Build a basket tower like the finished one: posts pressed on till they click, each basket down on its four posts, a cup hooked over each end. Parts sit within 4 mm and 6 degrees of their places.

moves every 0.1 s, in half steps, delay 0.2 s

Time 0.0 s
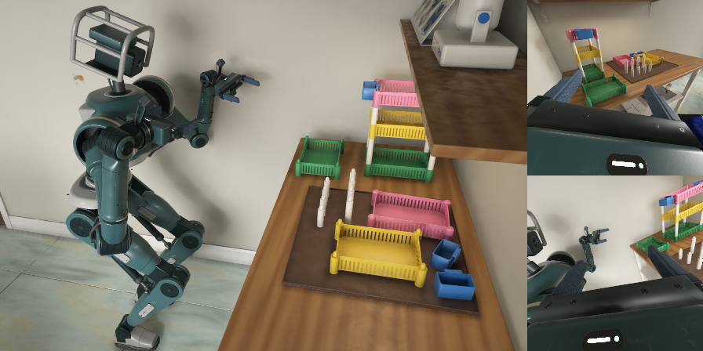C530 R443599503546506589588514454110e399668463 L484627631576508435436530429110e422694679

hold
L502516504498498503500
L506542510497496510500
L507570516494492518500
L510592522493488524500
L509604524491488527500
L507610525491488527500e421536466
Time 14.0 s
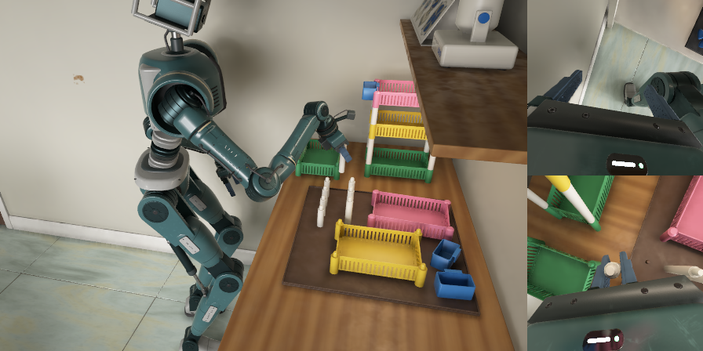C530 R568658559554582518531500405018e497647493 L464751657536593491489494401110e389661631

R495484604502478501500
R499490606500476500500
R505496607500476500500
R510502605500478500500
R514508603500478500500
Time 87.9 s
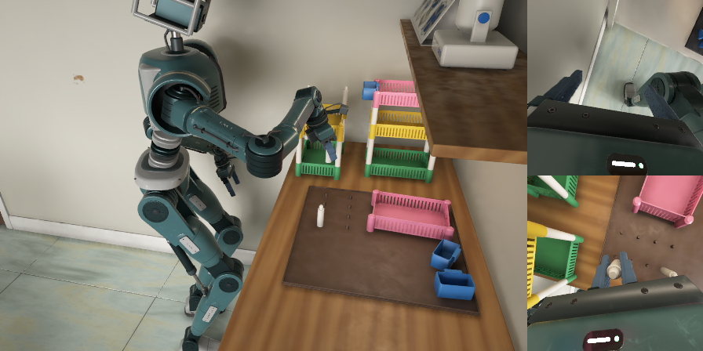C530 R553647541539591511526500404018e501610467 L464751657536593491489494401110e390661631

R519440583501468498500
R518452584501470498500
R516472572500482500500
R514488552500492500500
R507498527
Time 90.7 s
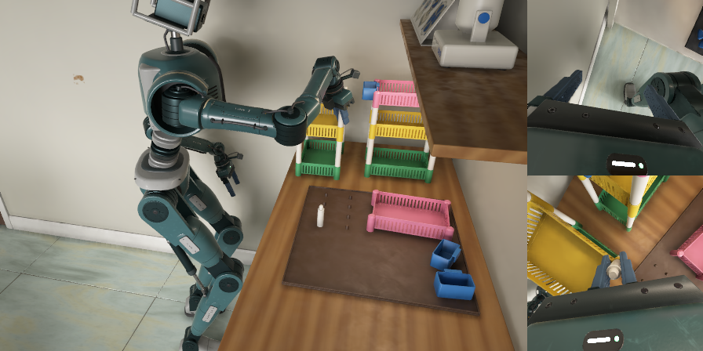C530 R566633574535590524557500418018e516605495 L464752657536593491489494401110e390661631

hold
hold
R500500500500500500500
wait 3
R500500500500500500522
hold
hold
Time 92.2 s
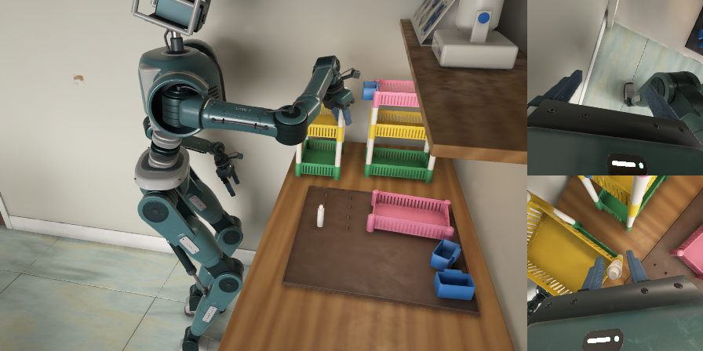C530 R566633574534591524557500418040e516604495 L464751657536593491489494401110e389661631

R460466461499506502500
R448480442499510502500
R444500428500514500500
R444520421499516502500
R448532419499516502500
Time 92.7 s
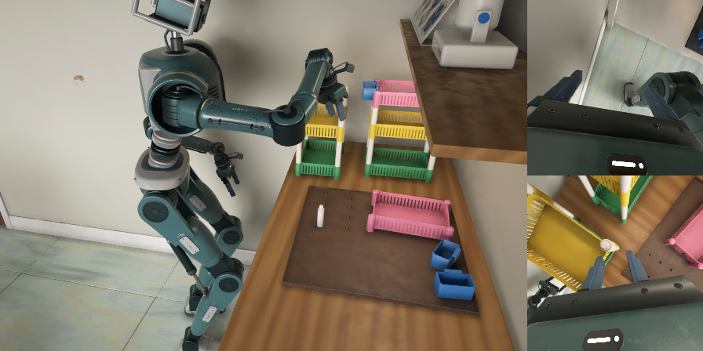C530 R558627566535591522554499416040e514602487 L464751657536593491489494401110e389661631

R455540418499518502500
R460546417499518502500
R464548419498518503500
R468552419498518503500
R473554419499518502500
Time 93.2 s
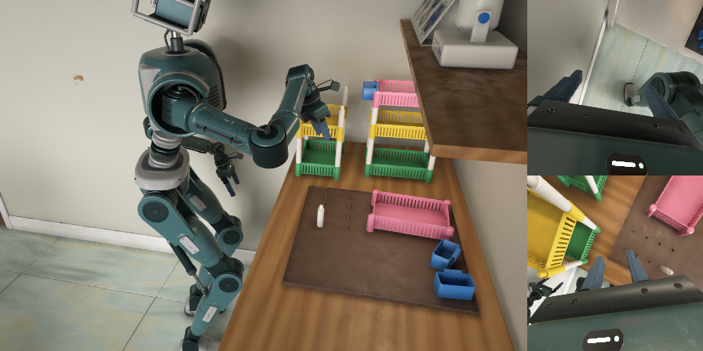C530 R545635543538591516539500408040e500606466 L464751657536593491489494401110e389661631

R477556420499516502500
R480558419499516502500
R484560419499518502500
R489558420500518500500
R492556422500516500500
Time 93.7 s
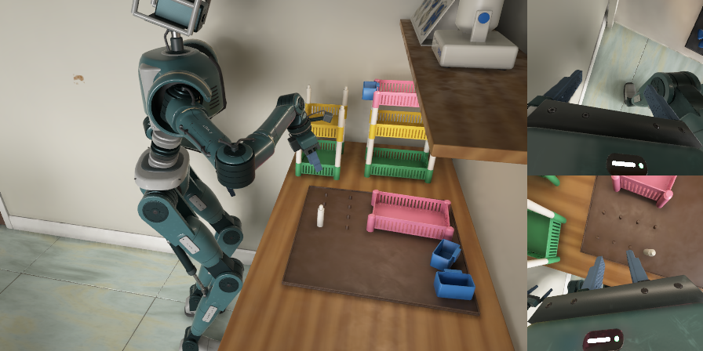C530 R538652519539592508522500402040e477609448 L464751657536593491489494401110e389661631

R494550430499512502500
R498540448499508502500
R500526468
R499512486
hold
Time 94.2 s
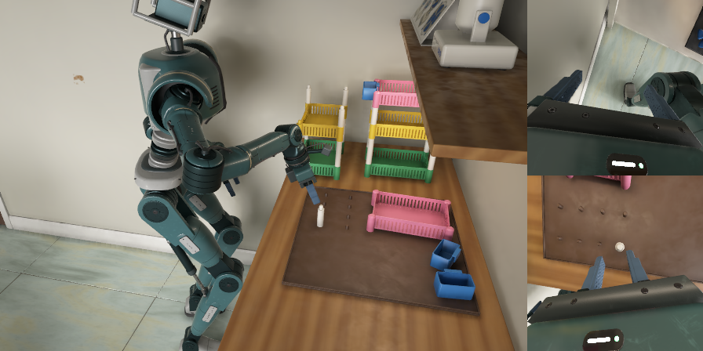C530 R536666501538592504510500401040e465607443 L464751657536593491489494401110e389661631

hold
R502498501
hold
hold
R500500500
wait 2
R509522501501500498500
R519544504502500497500
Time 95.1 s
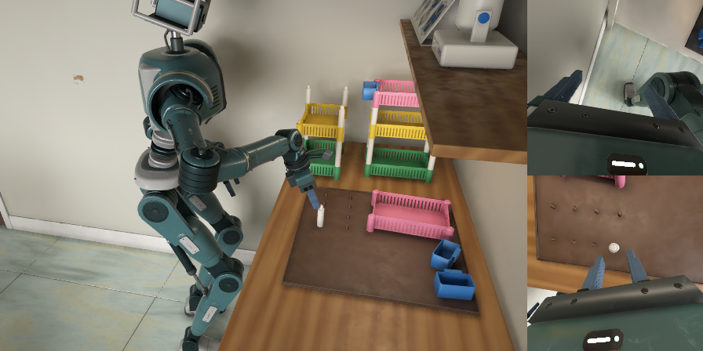C530 R536666500538592504510500401040e464607442 L464751657536593491489494401110e389661631

R526558503
R526560503
R523554504e523518511
R520542502
R512522500
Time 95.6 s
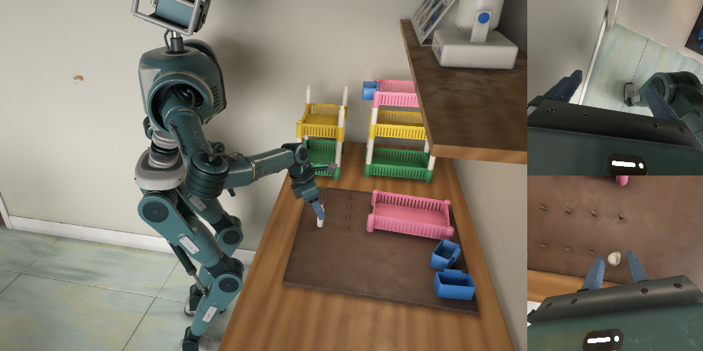C530 R542679501540592505510501401040e470613445 L464751657536593491489494401110e389661631

hold
hold
R500500500500500500460
hold
hold
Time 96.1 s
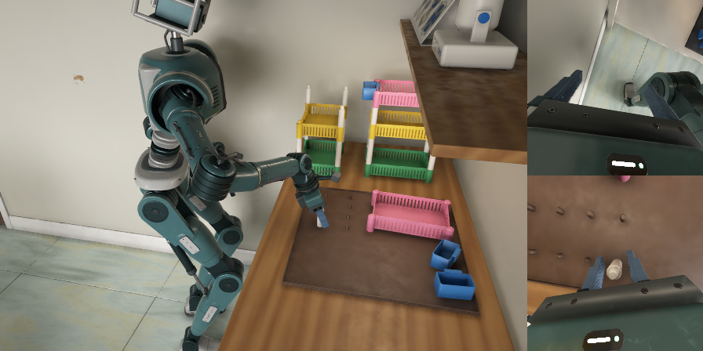C530 R544684501540592505510501401040e471614446 L464751657536593491489494401110e389661631

hold
hold
hold
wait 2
R499478502
R497456510500498500500
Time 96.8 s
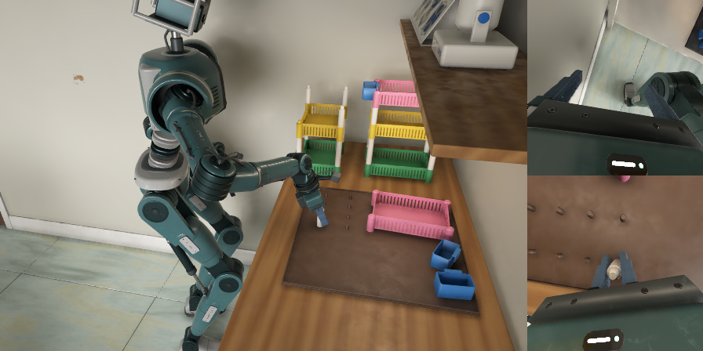C530 R544684501540592505510501401018e471614446 L464751657536593491489494401110e389661631

R493442535500490500500
R489438563500480500500
R486436575500474500500
R486434575500470500500
R485434574500470500500
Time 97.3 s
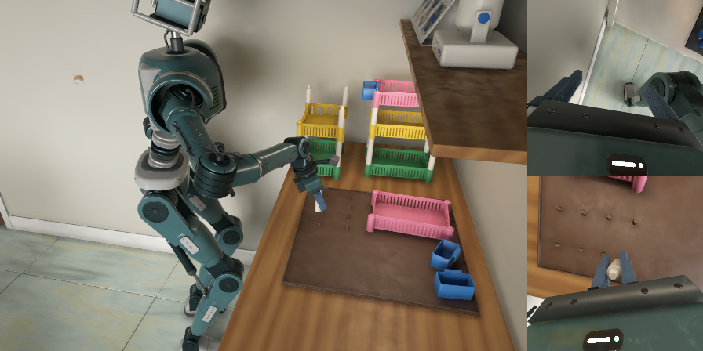C530 R542672508540592508518500402018e473612446 L464751657536593491489494401110e389661631

R484432576502470501500
R485434577501470503500
R485434577499470502500e556488535
R485436577500472500500e558482540
R484438579500472500500
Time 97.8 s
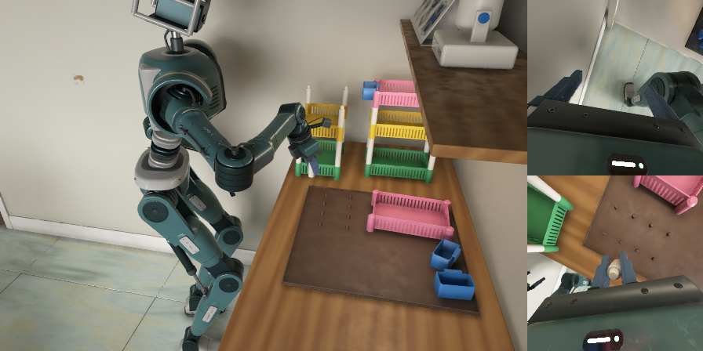C530 R538653529535592518545500411018e484611452 L464751657536593491489494401110e389661631

R483440581500470500500
R482444582502470501500
R483448585502472501500
R484452588500472500500
R481464588500472500500
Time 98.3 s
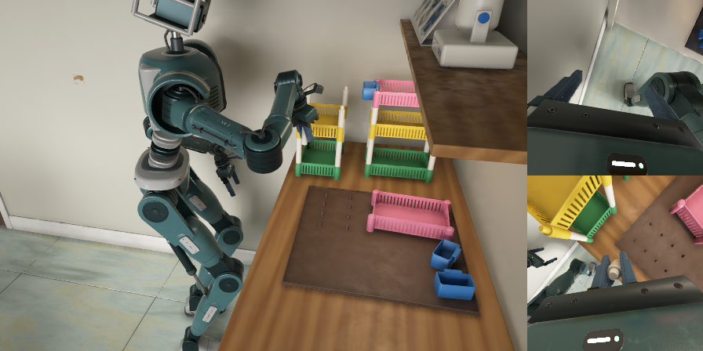C530 R532635554528592528570500429018e504606470 L464751657536593491489494401110e389661631

R481474584500476500500
R486486568500486500500
R491496548
R495500525
hold
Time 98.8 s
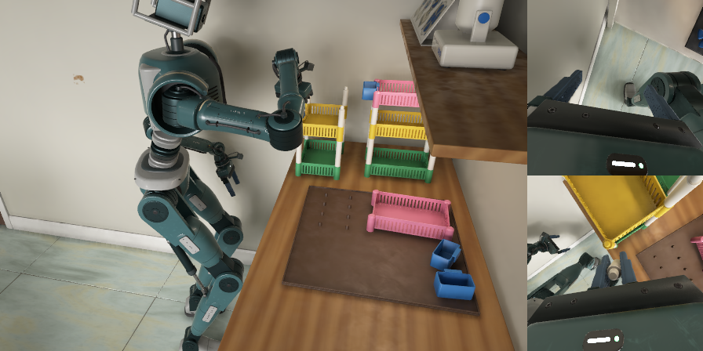C530 R528627574522592532583500444018e513602485 L464751657536593491489494401110e389661631

hold
hold
hold
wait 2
R510504515
R520508530501500498500
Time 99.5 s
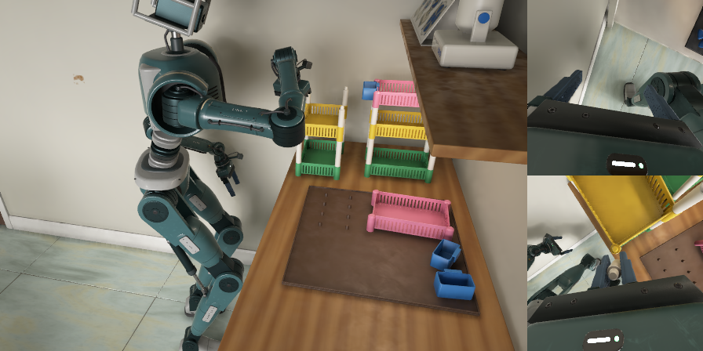C530 R527627577522592532583500444018e514602488 L464751657536593491489494401110e389661631

R520514530
R514518520
R506522510
R501526503
R500526500
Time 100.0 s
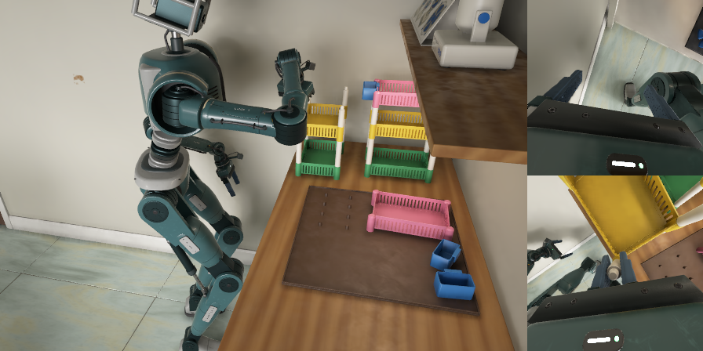C530 R531630583523592532583499444018e516603493 L464751657536593491489494401110e389661631

R499526497
R499530497
R499536497
R498538499
hold
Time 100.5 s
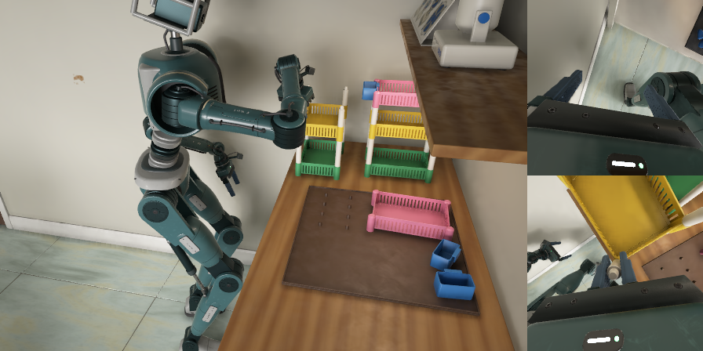C530 R531634583524591533583499444018e515606492 L464751657536593491489494401110e389661631

R500530500
R500522500
R500514500
R500508500
R500506500
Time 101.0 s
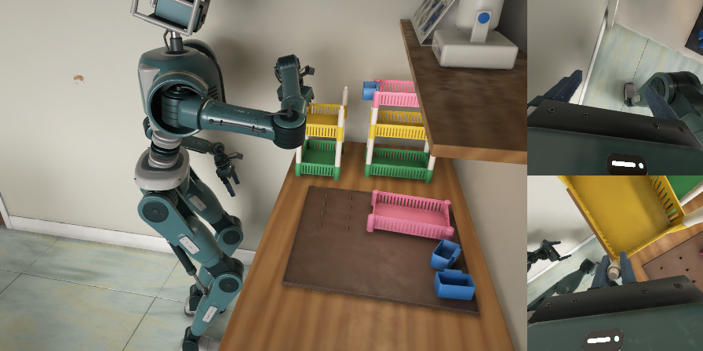C530 R531634583524591533583499444018e515605493 L464752657536593491489494401110e389661631

hold
hold
R500500500500500500500
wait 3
R500500500500500500522
hold
hold
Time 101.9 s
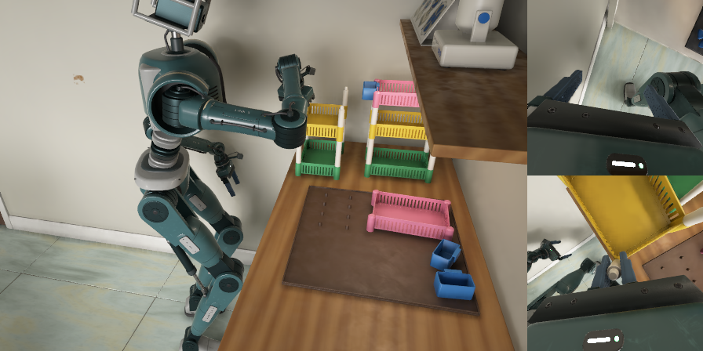C530 R531634583523592533583499444018e516605493 L464751657536593491489494401110e389661631

hold
hold
hold
R499494497
R494476490
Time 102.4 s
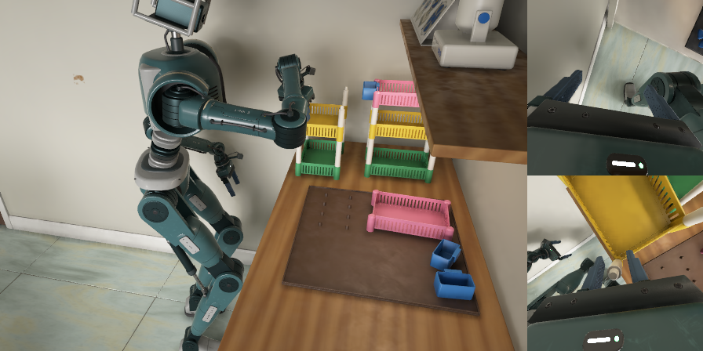C530 R531634583523592533583499444040e516605493 L464751657536593491489494401110e389661631

R487466474498502499500
R479470449498508499500
R479484425501516498500
R493502408503526499500
R512516403503532499490
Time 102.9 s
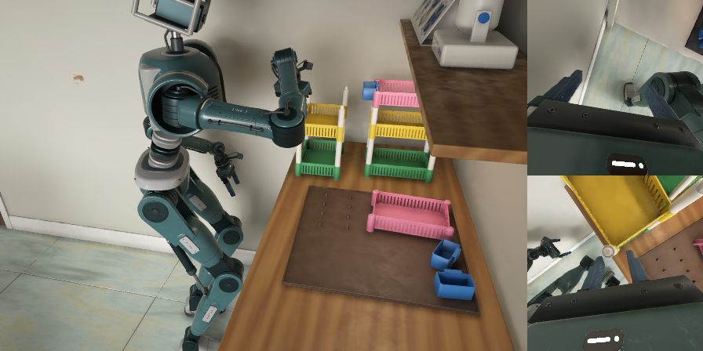C530 R528627575525592531580499440040e514602488 L464751657536593491489494401110e389661631

R529524406501532498500
R542528411501532498500
R553528417501532498500
R562530421501534498500
R566532425499532497500
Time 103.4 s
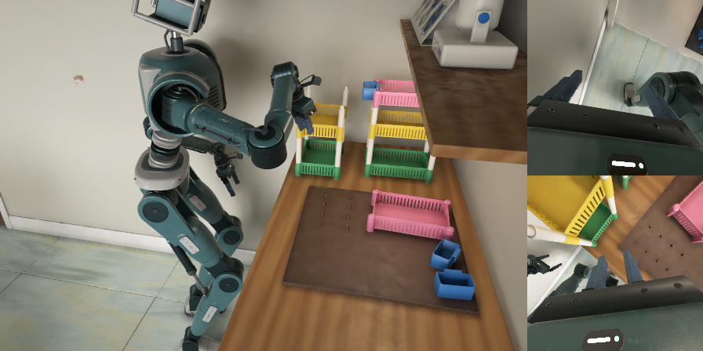C530 R535633549535590525559499419030e501606467 L464751657536593491489494401110e389661631

R569532429499532497500
R571532433500532496500
R571534433500534496500
R572534435501534498500
R575534435499532497500
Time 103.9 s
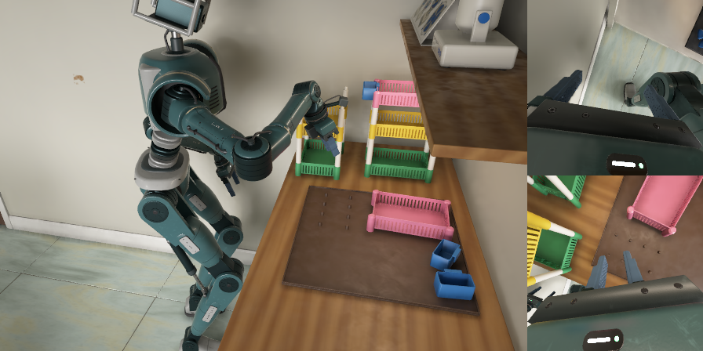C530 R554641529543589513531499405030e493609459 L464751657536593491489494401110e389661631

R574536436500532496500
R573536438500534496500
R573536438500534496500e516508516
R571538437499532495500e518504517
R569538436498532496500
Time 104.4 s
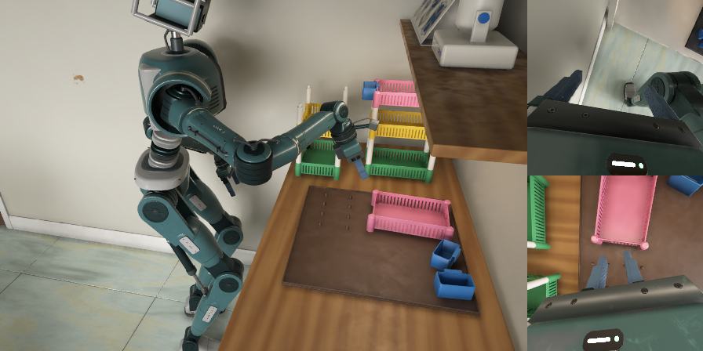C530 R574651511547588500500500400030e493612460 L464751657536593491489494401110e389661631

R565540436499530497500
R559542437500528496500
R552538442500522496500
R538528455
R523518472
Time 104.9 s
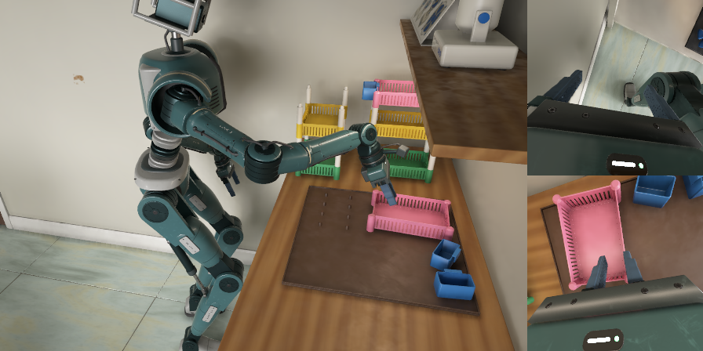C530 R594664491547587485470500405030e499616467 L464751657536593491489494401110e389661631

R509508489500500500500
hold
hold
hold
hold
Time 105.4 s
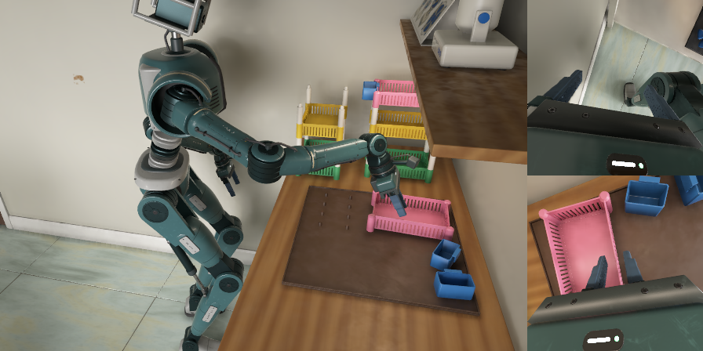C530 R597666488547587484469500405030e500616468 L464751657536593491489494401110e389661631

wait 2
R513520498499500497500
R525542493500502496500
R530556492
R533554491
R528550491
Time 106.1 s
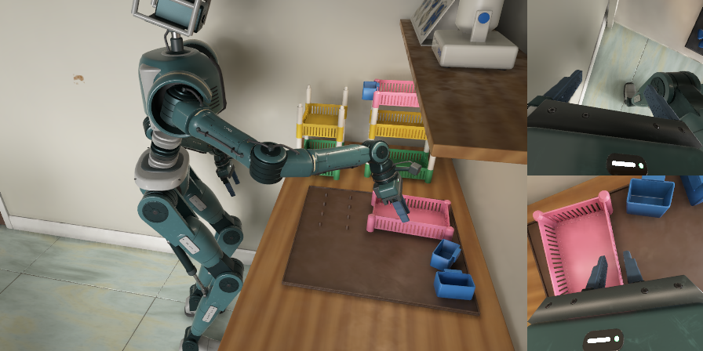C530 R600672487549586484468500405030e501618471 L464751657536593491489494401110e389661631

R521540491
R512522495
hold
hold
R500500500500500500470
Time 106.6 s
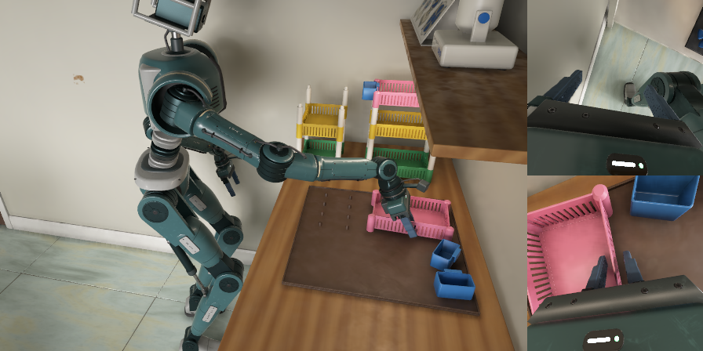C530 R606682485549586484468500405030e506622480 L464751657536593491489494401110e389661631

hold
hold
hold
hold
hold
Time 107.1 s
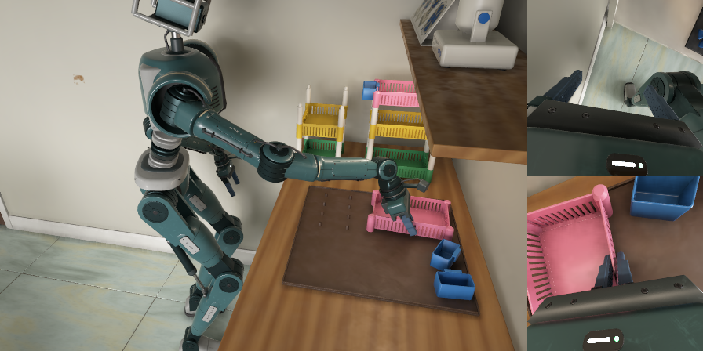C530 R606682485549586484468500405003e506623480 L464751657536593491489494401110e389661631

hold
hold
R499476502
R494448506498496499500
R483424518500486500500
R469412530502476501500
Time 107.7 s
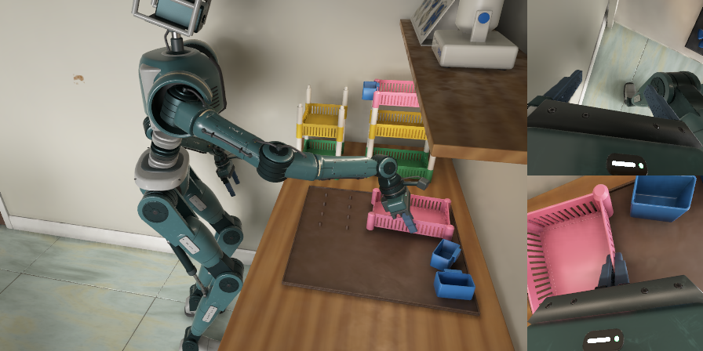C530 R606679485549586484469500405003e506622479 L464751657536593491489494401110e389661631

R465406540502468501500
R466408547502464501500
R466410554502464501500
R465410556502462501500
R466412559502462501500
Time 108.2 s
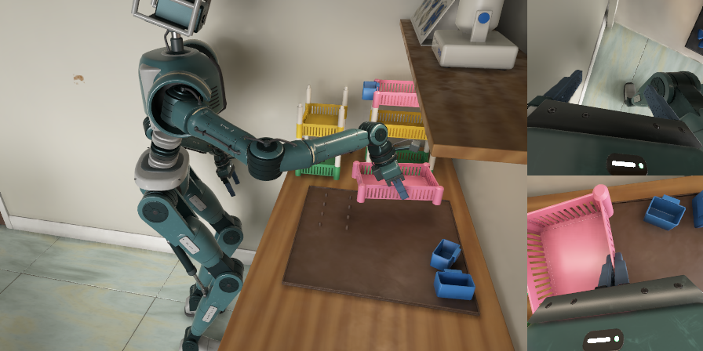C530 R596653497551586499498499400003e499612466 L464751657536593491489494401110e389661631

R467414562502462501500
R466416566502462501500
R465418568502464501500
R465420572502464501500
R467424573502462501500
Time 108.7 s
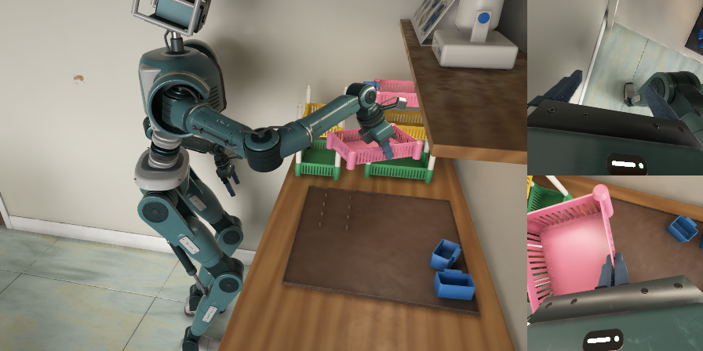C530 R587632512548586515530499405003e499606464 L464751657536593491489494401110e389661631

R466426575502462501500
R464430578502464501500
R464434581502464501500
R465440584502464501500
R465446588500464500500
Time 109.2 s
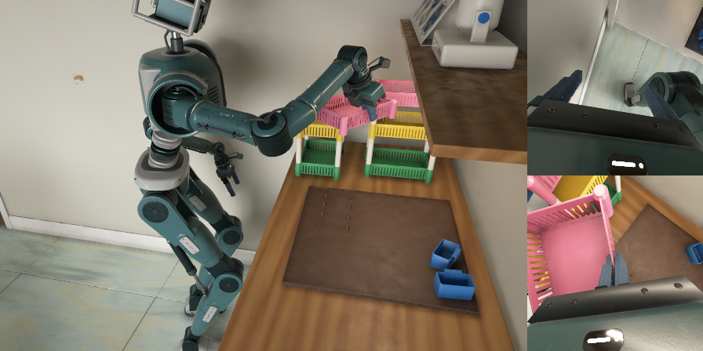C530 R577612533540586531562500421003e504599470 L464751657536593491489494401110e389661631

R465452593500462500500
R464464597502462501500
R465478600502464501500
R467498601502464501500
R470516600500464500500
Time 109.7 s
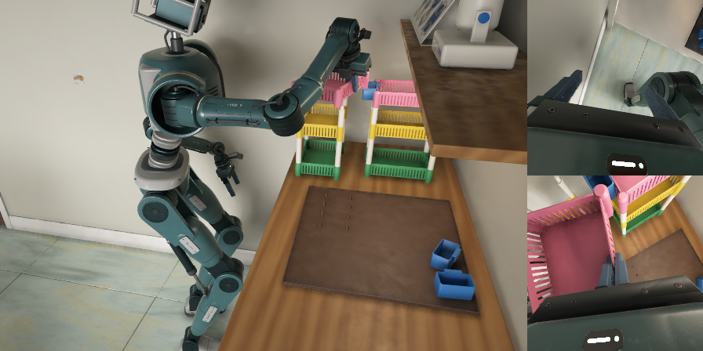C530 R567599558526587542586500448003e512592483 L464751657536593491489494401110e389661631

R475536592500468500500
R479548580502474501500
R486546559502486501500
R494536538
R497518517
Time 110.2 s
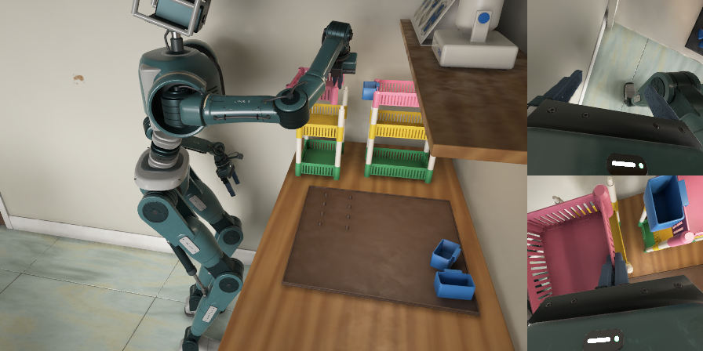C530 R560608584513587548597500476003e518595500 L464751657536593491489494401110e389661631

R498506503
R500498500499500502500
R500498500
hold
hold
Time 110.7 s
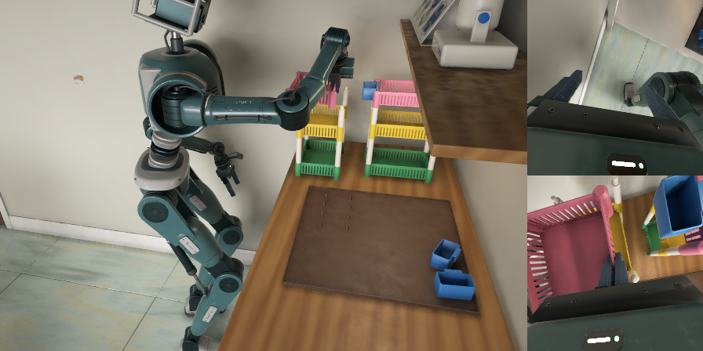C530 R559611587512587548597500476003e518597502 L464751657536593491489494401110e389661631

hold
hold
R511500513502500501500
R522502529
R526504538502498501500
R527504541
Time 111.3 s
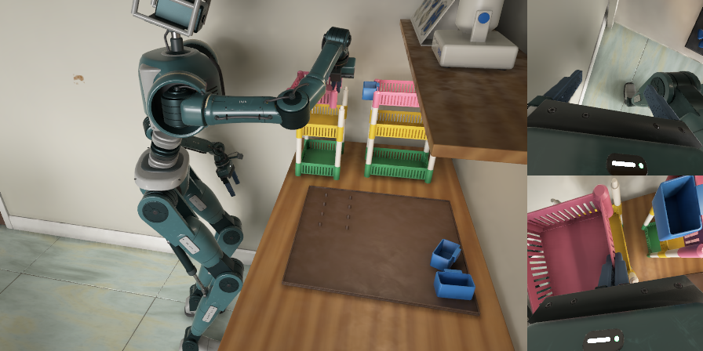C530 R561611589512587548597500476003e518596503 L464751657536593491489494401110e389661631

R530502540
R528504539
R521506531503500499500
R516510521
R508516509
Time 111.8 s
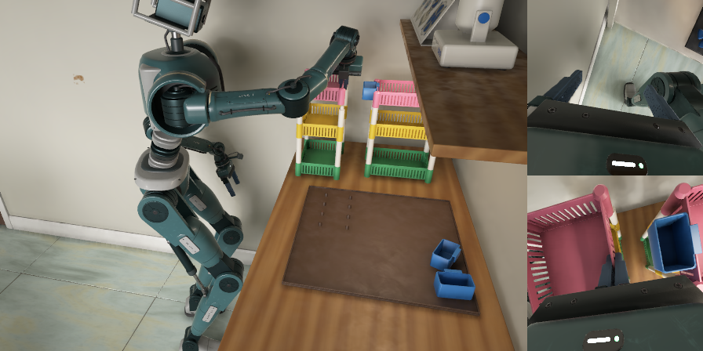C530 R569612600511587549597501477003e519594517 L464751657536593491489494401110e389661631

R501520503
R498520499
R498518499
R500512500
hold
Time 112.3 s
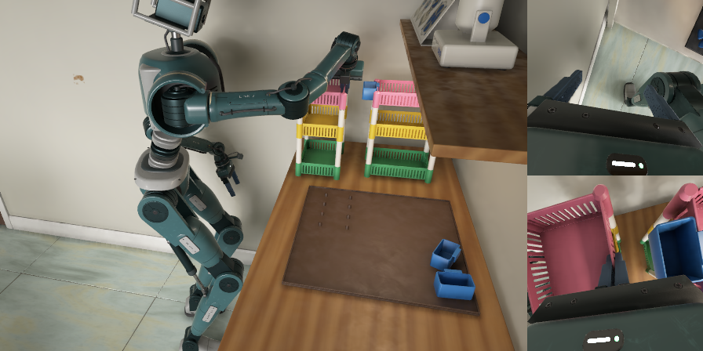C530 R570618602512586550597500476003e519596519 L464751657536593491489494401110e389661631

hold
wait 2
L485514498501500503500
L467530497502500508500
L448542498502502513500
L438546499503502515500
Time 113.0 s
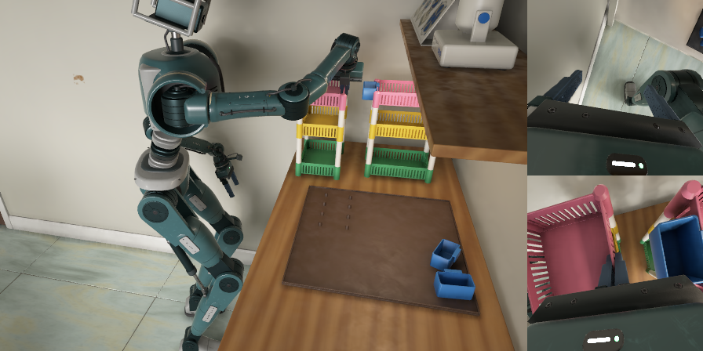C530 R570618602512586549597500476003e519596519 L462754657534593491489495401110e389661631

L430546501504502516500
L432542502505502515500
L444530505505502512500
L460520505503502506500
L478510501501502503500
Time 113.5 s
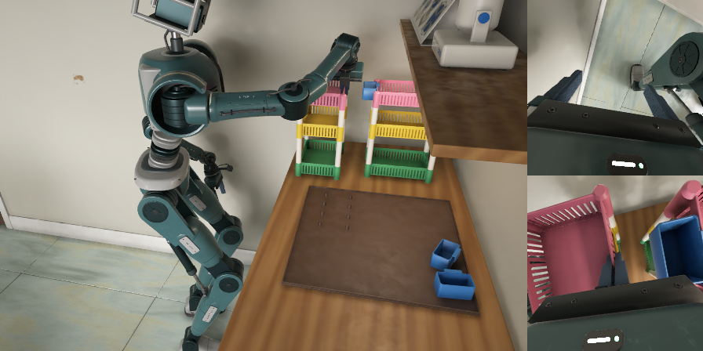C530 R570618602512586549597500476003e519596519 L445766657521598494488497401110e388660631

hold
hold
R500500500
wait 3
R500500500500500500527
hold
hold
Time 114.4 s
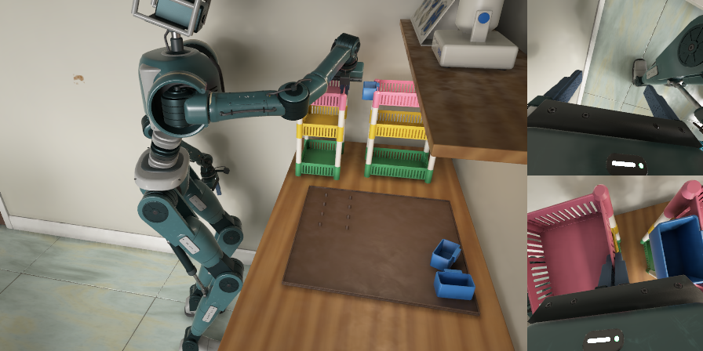C530 R570618602512586550597500476003e519596519 L441767658519598495487497401110e388659632

hold
R500500500
hold
hold
R498486492
